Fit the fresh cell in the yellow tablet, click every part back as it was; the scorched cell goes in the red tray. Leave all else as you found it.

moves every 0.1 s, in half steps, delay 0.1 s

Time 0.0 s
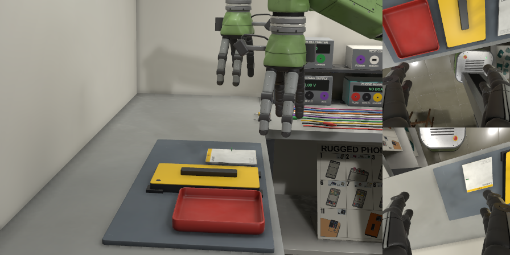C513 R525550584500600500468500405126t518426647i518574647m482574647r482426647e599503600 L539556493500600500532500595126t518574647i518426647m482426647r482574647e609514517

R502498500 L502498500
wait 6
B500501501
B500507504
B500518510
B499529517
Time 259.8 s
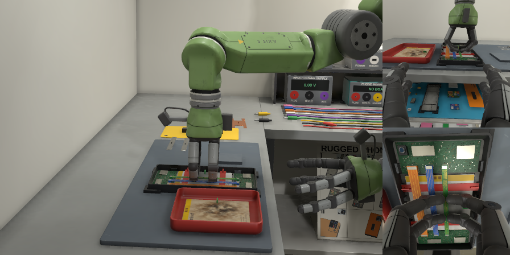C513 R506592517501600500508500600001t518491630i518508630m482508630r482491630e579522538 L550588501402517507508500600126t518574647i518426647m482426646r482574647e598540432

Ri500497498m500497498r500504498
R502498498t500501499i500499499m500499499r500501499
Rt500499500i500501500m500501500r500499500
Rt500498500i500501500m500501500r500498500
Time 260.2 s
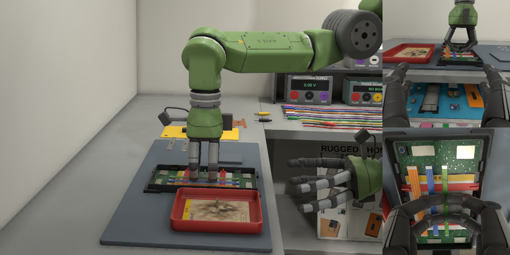C513 R506592517501600500508500600001t518491630i518508630m482508630r482491630e579521538 L550588501402517507508500600126t518574647i518426647m482426646r482574647e598539432

R502494500t500497500i500502500m500502500r500497500
R502492500t500497500i500503500m500503500r500496500
R502488500t500495500i500507500m500507500r500494500
R502484502t500497501i500507500m500507500
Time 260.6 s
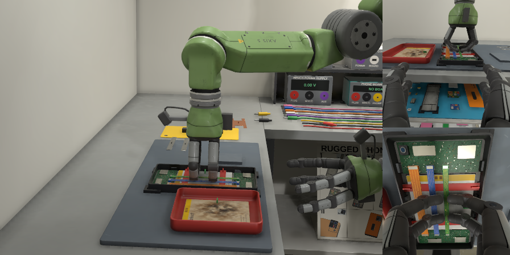C513 R506592517501600500508500600006t518488630i518510630m482510631r482489630e579521538 L550588501402517507508500600126t518574647i518426647m482426646r482574647e598539432

R502476514500502500500i500504500m500505500
R497472530500508500500m500501500
R495478550500524500500t500499500
R495488566500540500500
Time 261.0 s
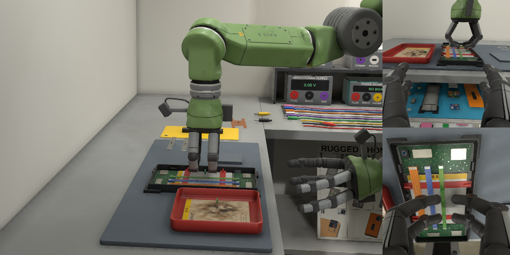C513 R505587519500600500510500599015t518485631i518516630m482516630r482485630e580520539 L550588501402516507508500600126t518574647i518426647m482426646r482574647e598539432

R494496578500550500500
R492498580502552500500
R492500580502552500500
R492498580502552500500
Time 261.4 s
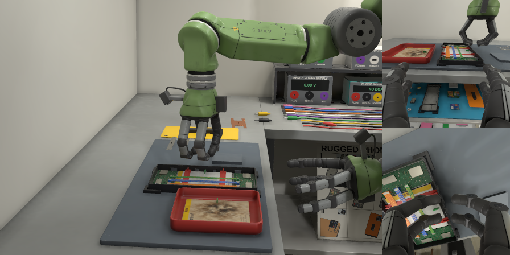C513 R504586534501600500541500591015t518484630i518516630m482516630r482485630e580521543 L550588501402517507508500600126t518574647i518426647m482426646r482574647e598539432

R494498578500552500500
R494498578500552500500
R494500578502552500500
R492500580502552500500
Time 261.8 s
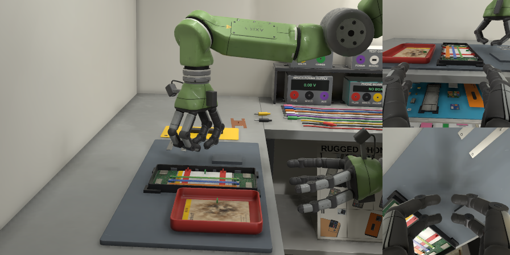C513 R501586553501600499576500565015t518484630i518516630m482516630r482485630e578521549 L550588501402517507508500600126t518574647i518426647m482426646r482574647e598539432

R492498578502552502500
R492498578502552502500
R492498578502552500500
R492498578502552500500
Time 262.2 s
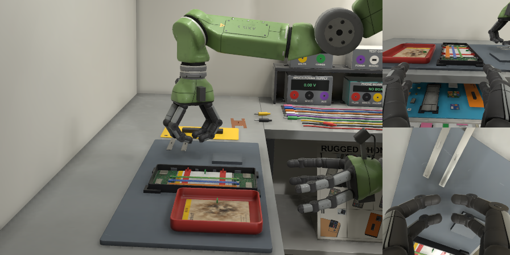C513 R499586568500600500593500537015t518484630i518516630m482516630r482485630e575521553 L550588501402517507508500600126t518574647i518426647m482426646r482574647e598539432

R492500574502550500500
R494502570500546500500
R495508560500532500500
R497514550502520502500
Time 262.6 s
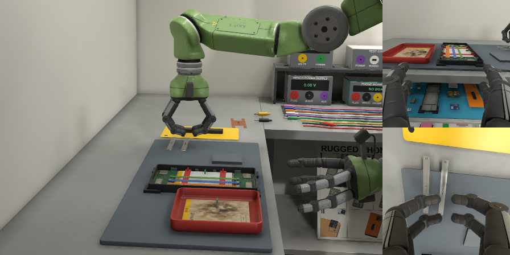C513 R497587585500600499600500498015t518484630i518516630m482516630r482485630e569519561 L550588501402517507508500600126t518574647i518426647m482426646r482574647e598539432

R499520528
R502522508502504500500
R500514498
hold
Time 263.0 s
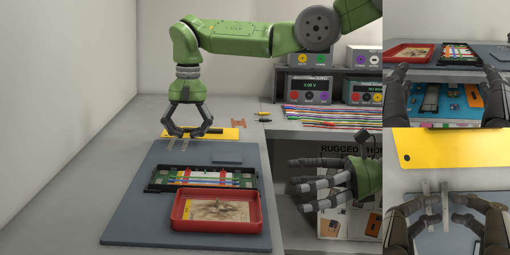C513 R497591591500600500600500492015t518484630i518516630m482516630r482485630e568520563 L550588502402517507508500600126t518574647i518426647m482426646r482574647e598539432

hold
hold
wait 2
R502498498
hold
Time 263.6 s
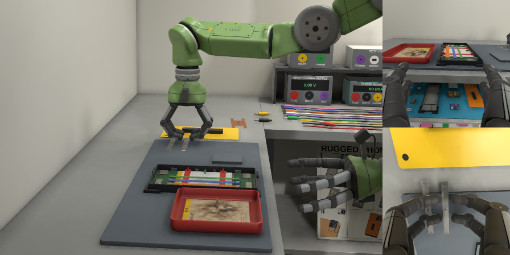C513 R497591590500600500600500491015t518484630i518516630m482516630r482485630e568520563 L550588502402517507508500600126t518574647i518426647m482426646r482574647e598539432

hold
R500506496500498500500
R500512496
R500514498
R500510500
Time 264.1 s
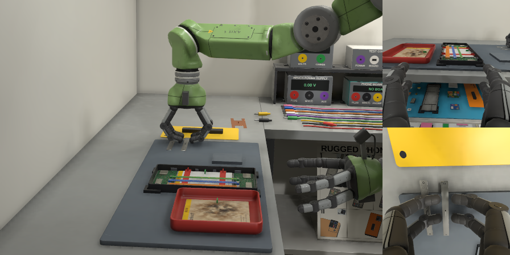C513 R496593590501600500600500492015t518484630i518516630m482516630r482485630e568520563 L550588502402517507508500600126t518574647i518426647m482426646r482574647e598539432

R500506500
Rr500500501
Rr500499501
hold
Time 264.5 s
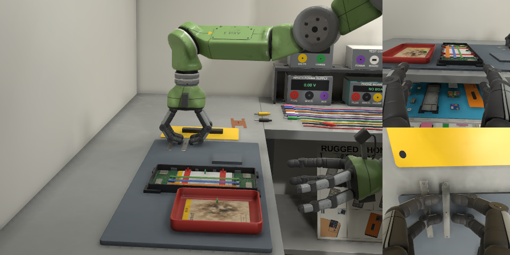C513 R496594590500600500600500492015t518484630i518516630m482516630r482485630e567520563 L550588501402516507508500600126t518574647i518426647m482426646r482574647e598539432

R502502498500500500500t500503500i500498500m500498500r500502501
R502504498t500505500i500496500m500495500r500504501
Ri500496500
Rt500504500i500496500m500495500r500504500
Rt500503500i500496500m500495500r500505500
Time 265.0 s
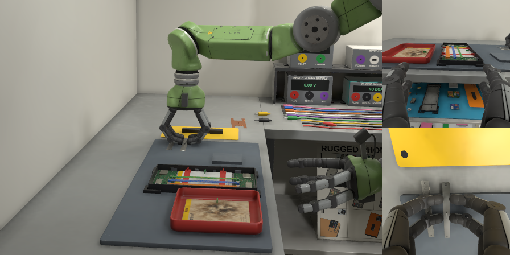C513 R496594590499600500600501493007t518489630i518512630m482511630r482488631e567521563 L550588501402517507508500600126t518574647i518426647m482426646r482574647e598539432

R506506498t500498500i500500501m500501500
R506506498t500500499i500498499m500498499r500502499
R506500498t500502498i500495497m500495497r500505497
R506494498t500503498i500495497m500494497r500505497
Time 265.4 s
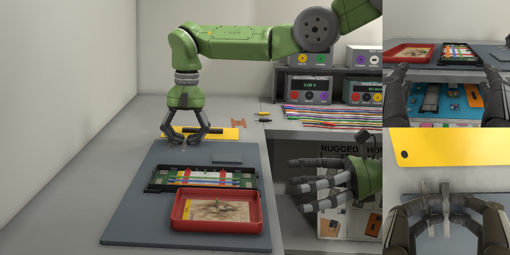C513 R496594590499600500600501492007t518489630i518511631m482511631r482488631e568521563 L550588501402516507508500600126t518574647i518426647m482426646r482574647e598539432

R504488498
R502480496
R506468486
R513462468
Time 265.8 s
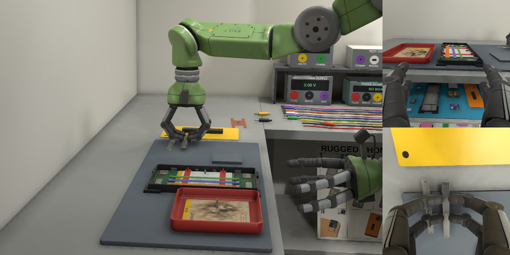C513 R496591590500600500600500492007t518489630i518511630m482511631r482488631e568520562 L550588502402517507508500600126t518574647i518426647m482426646r482574647e598539432

R523470434498500498500
R536484403498500496500
R543494385498500494500
R543498381
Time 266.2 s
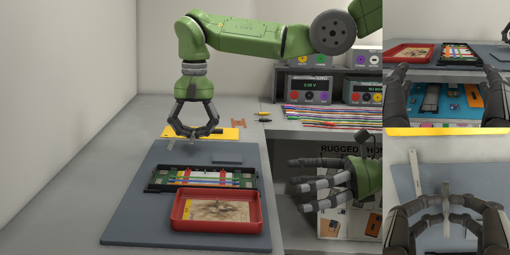C513 R502586574501600500600499493007t518489630i518511630m482511631r482488631e575522557 L550588502402516507508500600126t518574647i518426647m482426646r482574647e598539432

R541500379496500496500
R543500379496500494500
R543500381496500494500
R543500381496500496500
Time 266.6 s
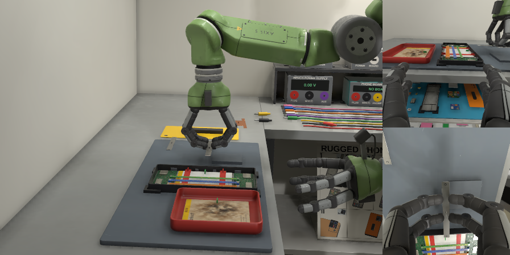C513 R511586550504600499600496493007t518489630i518511630m482511631r482488631e584525548 L550588501402516507508500600126t518574647i518426647m482426646r482574647e598539432

R541500385496500496500
R538500391496500496500
R534504407496500496500e512500484
R526506427e506498488
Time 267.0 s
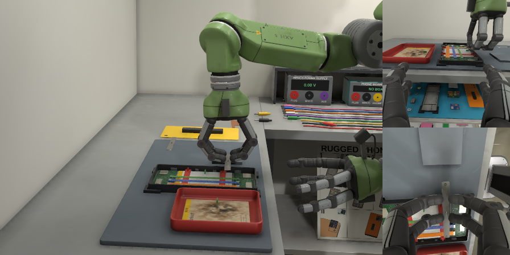C513 R519586526507600497599493493007t518489630i518511630m482511631r482488631e590526543 L550588501402516507508500600126t518574647i518426647m482426646r482574647e598539432

R517510450498500498500
R513512470
R506508488
R502504496498500500500
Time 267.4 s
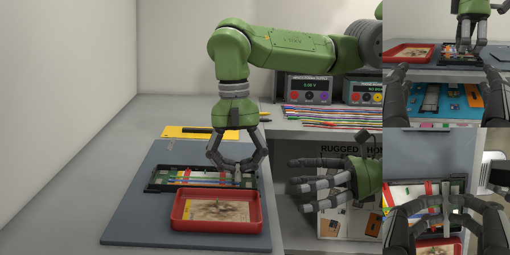C513 R523588517508600497599492493007t518489630i518511630m482511631r482488631e591526541 L550588501402516507508500600126t518574647i518426647m482426646r482574647e598539432

hold
hold
R500500500
R500504502498498500500
R502506502
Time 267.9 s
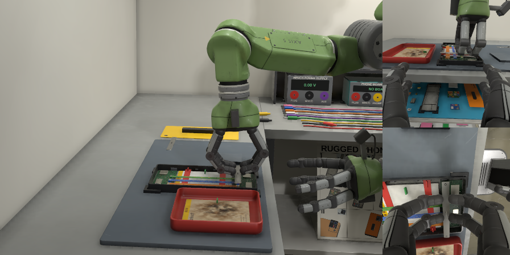C513 R522589517508600496599491493007t518489630i518511630m482511631r482488631e591527541 L550588501402517507508500600126t518574647i518426647m482426646r482574647e598539432

R502506500
R502504500
R502502502
hold
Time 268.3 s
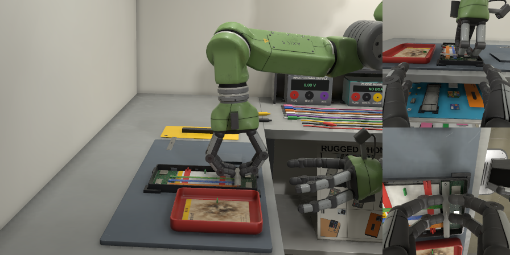C513 R522590517508600495599491494007t518489630i518511630m482511631r482488631e591527541 L550588501402517507508500600126t518574647i518426647m482426646r482574647e598539432

R502500502
R502500502
hold
R502502500502500500500
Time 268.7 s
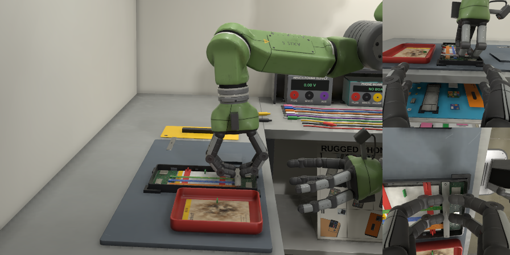C513 R522590517508600495599491494007t518489630i518511630m482511631r482488631e591527542 L550588501402517507508500600126t518574647i518426647m482426646r482574647e598539432

hold
R502502500504500500500
R502500500
R502500498504500500500
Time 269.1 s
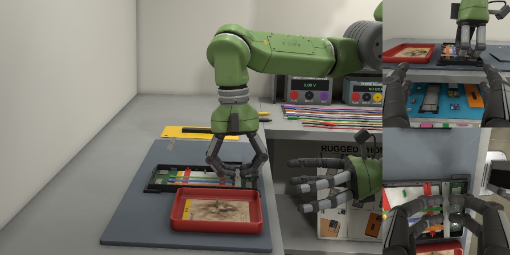C513 R522591517508600497599491494007t518489630i518511631m482511631r482488631e591527541 L550588501402517507508500600126t518574647i518426647m482426646r482574647e598539432

R502502498
hold
R500502500
hold
